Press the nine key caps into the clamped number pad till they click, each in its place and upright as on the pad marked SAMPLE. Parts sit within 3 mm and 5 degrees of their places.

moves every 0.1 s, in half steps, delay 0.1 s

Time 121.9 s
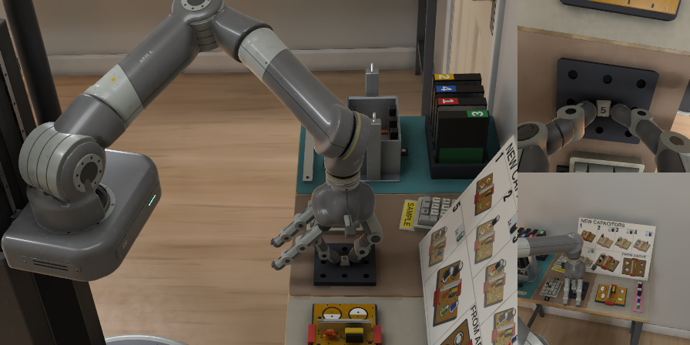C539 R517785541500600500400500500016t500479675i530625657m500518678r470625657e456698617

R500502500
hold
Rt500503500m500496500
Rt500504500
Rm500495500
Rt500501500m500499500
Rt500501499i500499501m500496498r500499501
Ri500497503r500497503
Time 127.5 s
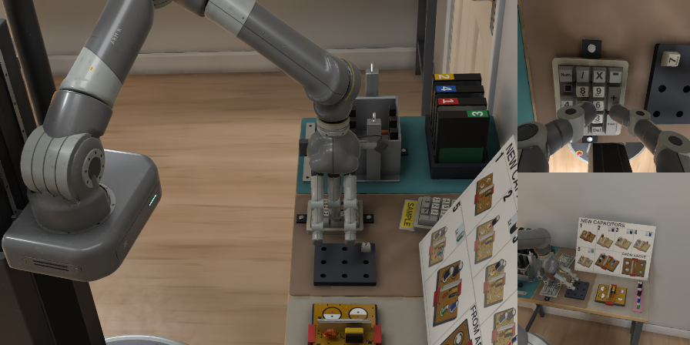C539 R515780571499600492491492401010t500480675i530623658m500514676r470622660e435675620

R529488451513500500500r500505496
R538496437r500510491e556502462
R541500432r500505496e558512466
R542502434r500502498e555512465
R534512447e545514471
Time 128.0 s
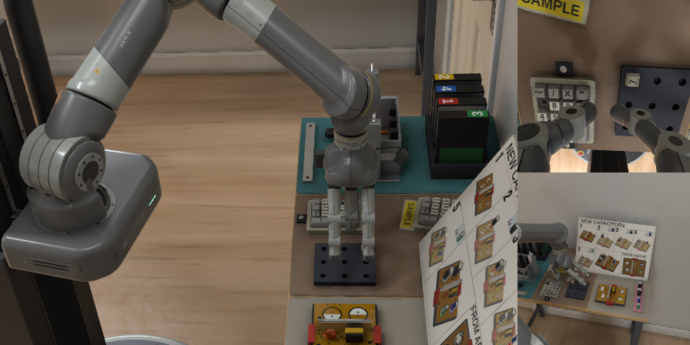C539 R523777558500600500492500400015t500480676i530624657m500518678r470624657e447671609

R521522465e534516481
R509516484e517512494
hold
hold
hold
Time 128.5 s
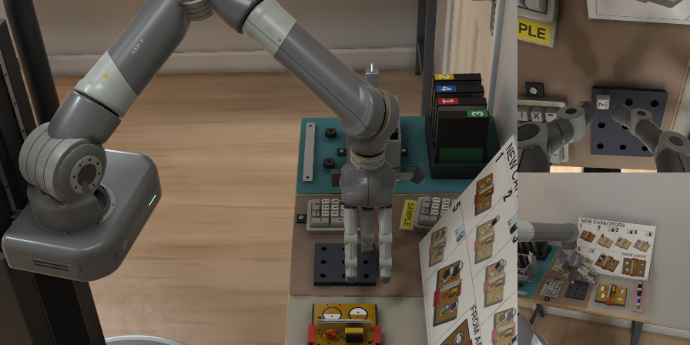C539 R528780549500600500492500400015t500480676i530625657m500518678r470625657e455674604

hold
R500514500
R500526500
R500526500
R500516500
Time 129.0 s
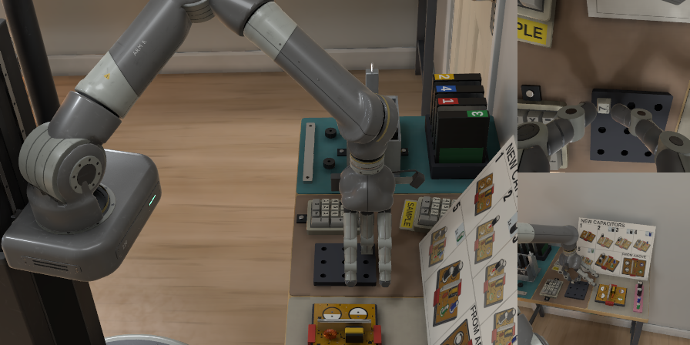C539 R528783549500600500492500400015t500480676i530625657m500518678r470625657e456676604

R500508500
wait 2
Rt500505500m500496500
hold
Rm500496500
Rt500501499i500500501m500498499
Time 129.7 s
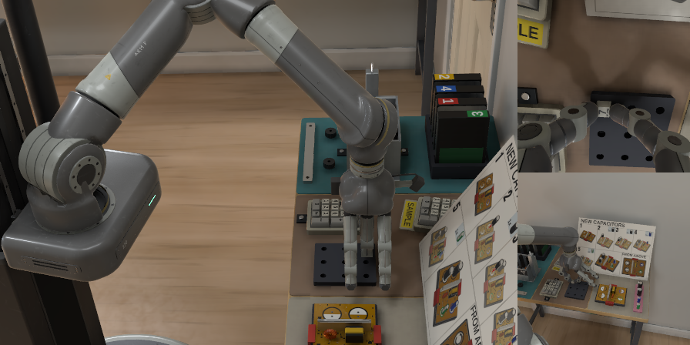C539 R528785549500600500492500400011t500482676i530625657m500516678r470625657e456677605

Rt500501499i500496504m500497499r500496504
Rt500503499i500494505m500496499r500493506
R500498500i500493506
R500494500i500494505
R500486500i500494504r500497502
R500478500t500502499i500496503m500495498r500496503
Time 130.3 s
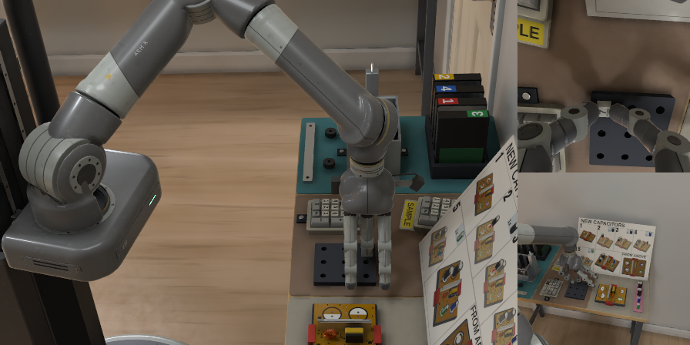C539 R528785549500600500492500400010t500483676i530618663m500516678r470618663e456676604

R498472507500514500500
R496466518500538500500
R490472538500562500500i500499501m500496499r500498501e474522544
R485488557500582500500e468546563
R482500573500594500500e462558571
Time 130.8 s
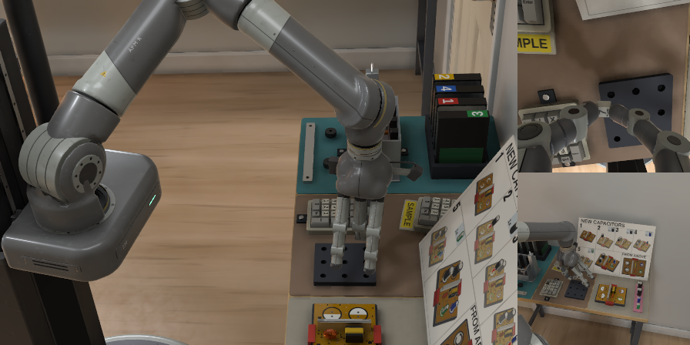C539 R528778552500600500472500404010t500482676i530614665m500516678r470614665e452677609

R481502582501598502500e456564572
R479502582501596502500e456568565
R482502577500596500500
R485504563500588500500
R489510545503572501500
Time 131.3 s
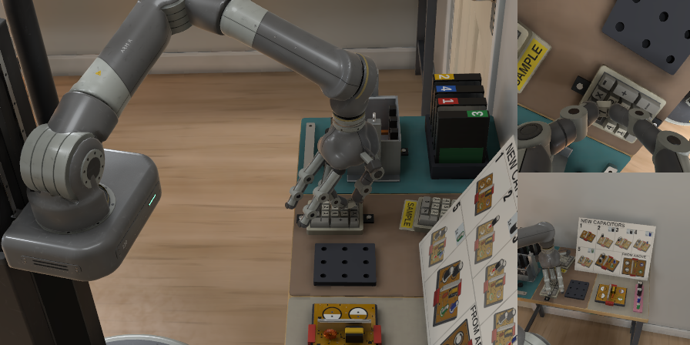C539 R522777575501600499404500471010t500482676i530613666m500516678r470613666e439694628

R494514524503546501500
R497518510501520502500
R500516500
R501512497
R500508500502498499500
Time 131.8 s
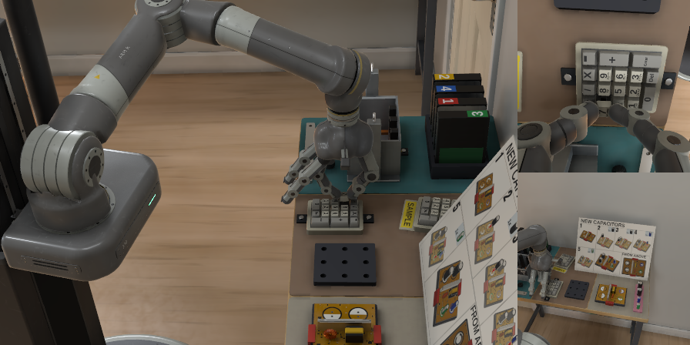C539 R520781581500600500400500509010t500482676i530613666m500516678r470613666e436704633

hold
hold
hold
Rt500501500m500498499
Rt500501500m500499500
Rt500498500m500502500
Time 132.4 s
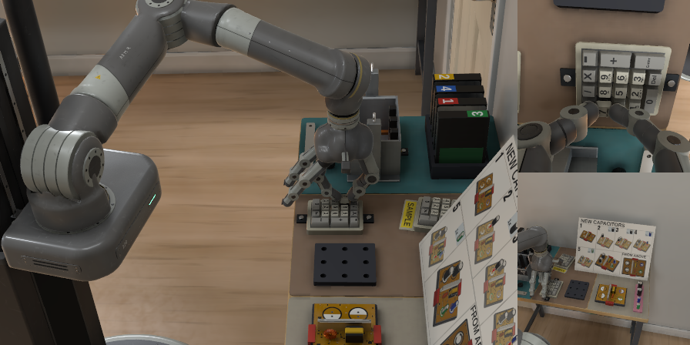C539 R520782582500600500400500508010t500482676i530613666m500516678r470613666e436704633

Rt500497500m500503500
Rt500496500m500504500
hold
hold
hold
